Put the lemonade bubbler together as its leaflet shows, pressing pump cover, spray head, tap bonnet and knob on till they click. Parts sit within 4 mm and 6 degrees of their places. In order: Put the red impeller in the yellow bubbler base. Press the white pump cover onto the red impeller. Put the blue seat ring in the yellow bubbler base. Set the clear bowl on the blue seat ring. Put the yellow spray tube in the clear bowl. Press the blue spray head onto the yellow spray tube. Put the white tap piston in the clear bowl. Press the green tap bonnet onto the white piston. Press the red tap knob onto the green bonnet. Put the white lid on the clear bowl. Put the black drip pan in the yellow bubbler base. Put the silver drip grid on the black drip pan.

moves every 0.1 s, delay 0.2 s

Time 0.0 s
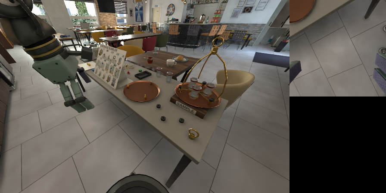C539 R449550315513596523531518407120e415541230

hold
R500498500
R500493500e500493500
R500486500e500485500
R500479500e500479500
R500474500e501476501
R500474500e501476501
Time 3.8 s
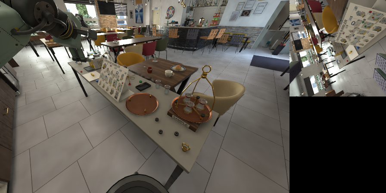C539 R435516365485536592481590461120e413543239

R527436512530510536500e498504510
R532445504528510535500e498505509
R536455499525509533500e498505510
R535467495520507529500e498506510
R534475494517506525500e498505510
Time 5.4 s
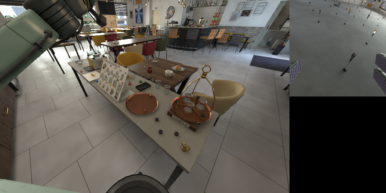C539 R463472371522458588410526535120e413545248

R529496492511504519500e501499503
R536500490512505524500e501499504
R542506488513506528500
R546513487515506533500
R549522486515507536500e501499508
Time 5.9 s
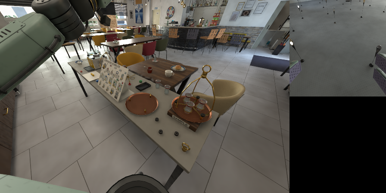C539 R477471367542453578410489542120e413544251

R550534486515508540500e501499509
R546547488515508542500e501500509
R540558490514508545500e502499510
R532569493513508548500e502499510
R519577497511507549500e502498510
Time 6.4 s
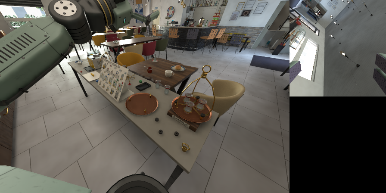C539 R502488360577476560447425539120e413544255

R505580500509506549500e502499510
R491582504507505549500e503498510
R477580507506504549500e503498509
R465571508503503547500e504496509
R455561508501501545500e504496509
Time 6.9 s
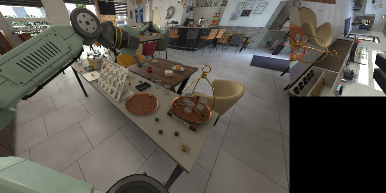C539 R506529360577538552530408524120e414545260

R448551508500499543500e504496509
R446540507499498540500e504495508
R447529505498497536500e504495508
R447521503497496532500e504496507
R453513502497495527500e503497506
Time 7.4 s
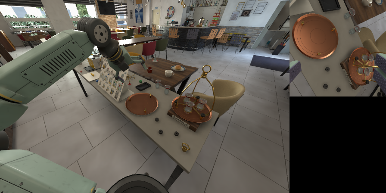C539 R481556364530580552586454522120e415545264

R460507500497495523500e503497506
R468503499498496519500e503496504
R476501499498497514500e502497503
R484500499499497509500e502498502
R493499499500498504500e501499501
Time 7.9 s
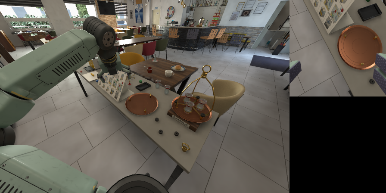C539 R459562364490587548595494529120e416544267

R498500499500499502500
hold
R501500500
hold
hold
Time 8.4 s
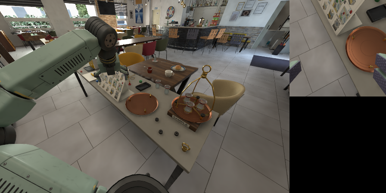C539 R456562364484587547595500531120e416544267

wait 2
B501502499
B502504498
B503506497
B504507497
B504509496
B505510495
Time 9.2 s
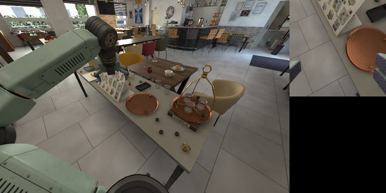C539 R456562364484587547595500531120e417543267

B506512494
B507513494
B508515493
B508516492
B509518491
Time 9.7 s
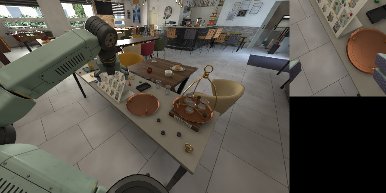C539 R456561364484587547595500531120e416543267

B510519491
B511521490
B511523489
B512524489
B513525488
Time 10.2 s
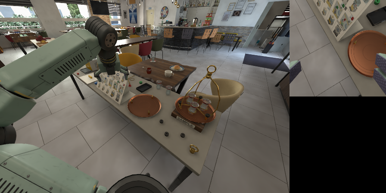C539 R456561364484587547595500531120e416543267

B514526487
B514528486
B515530486
B516531486
B517531485
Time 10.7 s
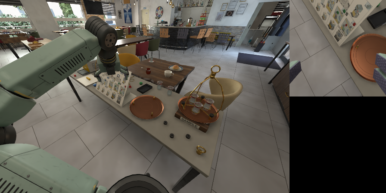C539 R456562364484587547595500531120e416543267

B517532484
B517534484
B518536483
B519537483
B520537482
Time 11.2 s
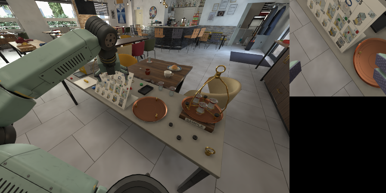C539 R456561364484587547595500531120e416543267

B520539481
B520539481
B521541481
B522541480
B522541480
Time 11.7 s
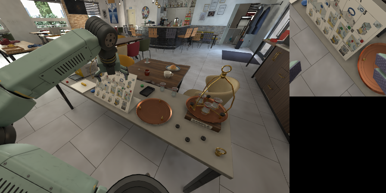C539 R456561364484587547595500531120e416543268

B523543479
B523544479
B524545478
B524545478
B523545479
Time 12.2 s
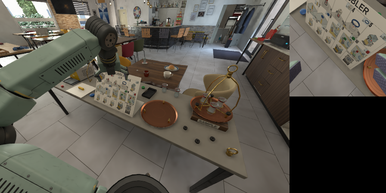C539 R456561364484587547595500531120e417543267

B524547478
B524547478
B525546477
B525546477
B525547477
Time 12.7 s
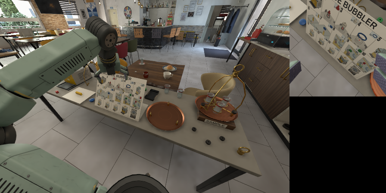C539 R456561364484587547595500531120e417543268

B525548478
B525548477
B526549476
B526549476
B525548477
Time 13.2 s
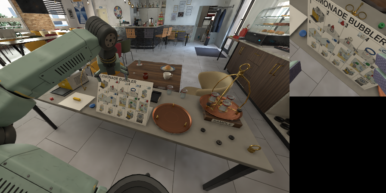C539 R456561364484587547595500531120e416543268

B525548477
B526549477
B526549477
B526549476
B525548476
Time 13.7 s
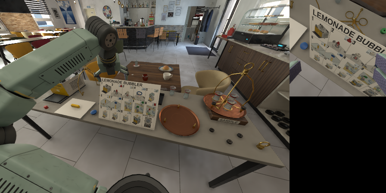C539 R456561364484587547595500531120e417543268

B525548477
B525547478
B526548477
B525548477
B524546478
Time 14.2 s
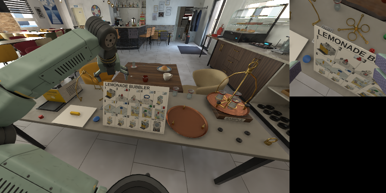C539 R456561364484587547595500531120e416543268

B524545478
B524545478
B523544479
R500500500 B523544479
B522543479
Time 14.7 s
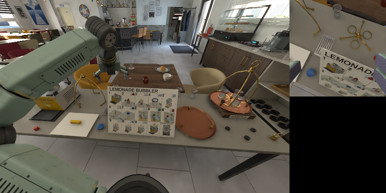C539 R456562364484587547595500531120e416543267

B522543479
B522542480
B522541480
B521540481
B521540481
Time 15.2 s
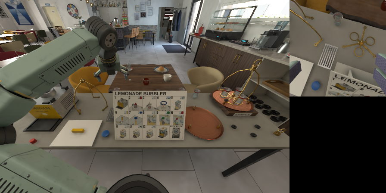C539 R456561364484587548595500531120e416543268

B519538482
B519536482
B519535483
B519535483
B517534484
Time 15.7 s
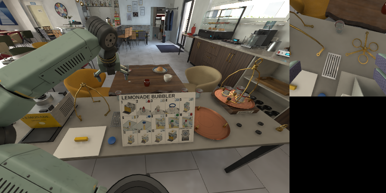C539 R456562364484587547595500531120e417543268

B517533484
B516531485
B515530486
B515529486
B514528487
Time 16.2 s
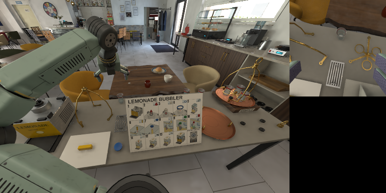C539 R456562364484587547595500531120e417543268

B514526487
B513525488
B512524489
B511522490
B510520490
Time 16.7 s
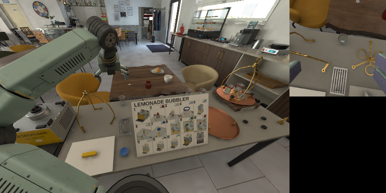C539 R456562364484587547595500531120e416543268

B510519490
B509518492
B508516493
B507514493
B507513493
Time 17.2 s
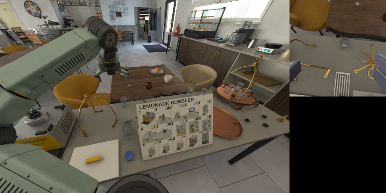C539 R456562364484587547595500531120e416543267

B506511495
B505510496
B504508496
B503507496
B502505498
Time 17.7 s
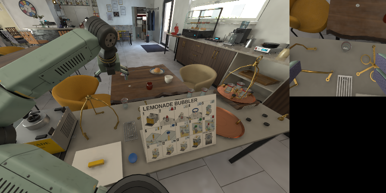C539 R456562364484587547595500531120e417543267

B502503499
hold
hold
hold
hold
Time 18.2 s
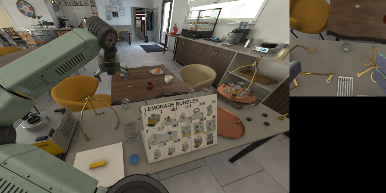C539 R456562364484587547595500531120e417543267

hold
R510501502500505500460
R520503503500511500460
R528504504500515500460
R532504505500517500460
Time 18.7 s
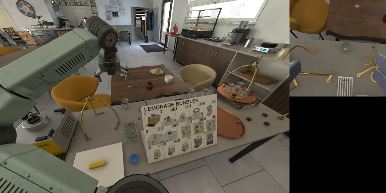C539 R458562364486587548596500529119e417544268

R535504506500519500460
R536505505500520500460
R536505505500519500460
R536505505500519500463
R536505505499519500500
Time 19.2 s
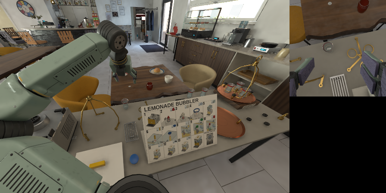C539 R474564367501587550600500498079e417547275

R535505505499519500500
R535505505500519500500
R536505505500520499500
R536506505500520499500
R535506505500519500500
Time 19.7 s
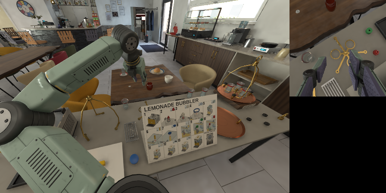C539 R493566369517587546593501464042e421551286

R534506504500519500500e514511525
R534507503500519500500e514512524
R533509503500519500500e514514523
R532510503500519500500e516513523
R532511502500520500500e516511521
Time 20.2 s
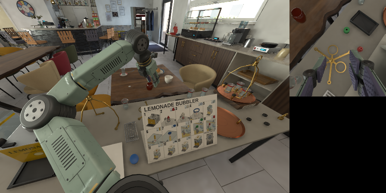C539 R512570371532587537575500434042e428556299

R530512502500519500500e517510520
R529513501500519500500
R527516500499519500500
R525518499500519500500
R524520498500519500500
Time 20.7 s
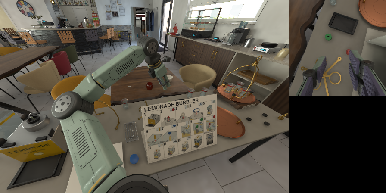C539 R528576373542588523547500412042e437562310

R522524497500520500500
R519528495500519500500
R516532494500519500500
R515535493500519500500
R514539493500519500500
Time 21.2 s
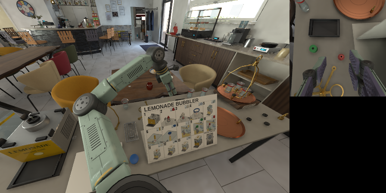C539 R540587371547588507514500401042e445571318

R512540493500517501500
R508536495500512501500
R504530497500506500500
R501517500
R500505500500500500500
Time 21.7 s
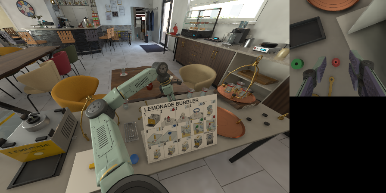C539 R546607368546588492484500401042e449582322

R500500500
hold
R500502501
R501511501
R502523502
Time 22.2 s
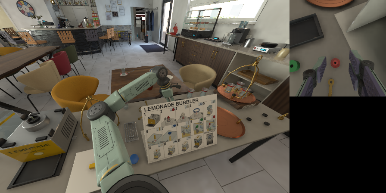C539 R547611368546588492482500402042e449585322

R503531503
R503534504
R502533503
R501531502
R501527501
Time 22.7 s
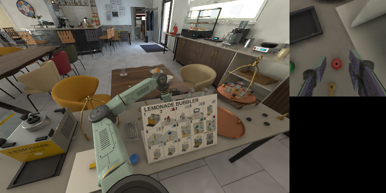C539 R548623369546588491482500402042e450591321

R500522500
R500513500
R500505500
hold
hold
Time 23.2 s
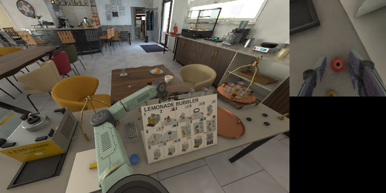C539 R548636369546588491482500402042e450597320

R500500500500500500460
R500500500500500500460
R500500500500500500460
hold
hold
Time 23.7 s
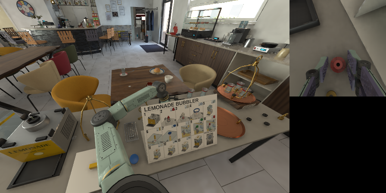C539 R548636369546588492482500402031e450597320

hold
hold
hold
hold
hold
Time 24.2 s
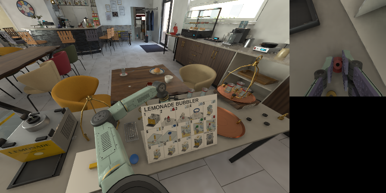C539 R548636369546588492482500402015e450597320

R500492500
R500479500
R500466500500496500500e499486502
R499458501500490500500
R499457503500485500500
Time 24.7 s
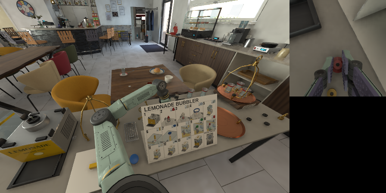C539 R548630369546588492483500402015e450595320

R499460503500483500500
R499466503500482500500
R499469503500482500500
R498469504500481500500
R497469504500481500500
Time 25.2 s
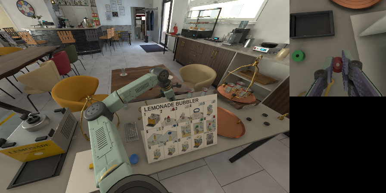C539 R548610371546588505511500401015e447584320

R495470504500482499500
R492470505500482499500
R489469506500482500500
R488468507500482501500
R485469508500482500500
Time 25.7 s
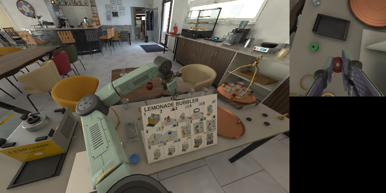C539 R545594373543588520543500410015e445572319

R481467510500481500500
R478466510500481500500e497478492
R476466511500481500500
R475467511501481500500
R474467512500482501500
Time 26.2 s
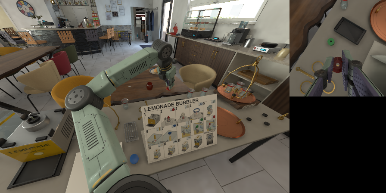C539 R536577378534588533570500429015e444559315

R477470510500484501500
R482476508500487500500
R488485505501492500500
hold
hold
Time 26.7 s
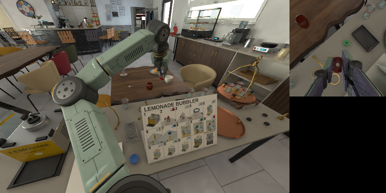C539 R524562383523588541587500451015e444548311

hold
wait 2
B500501500
B499504500
B498507500
B498509500
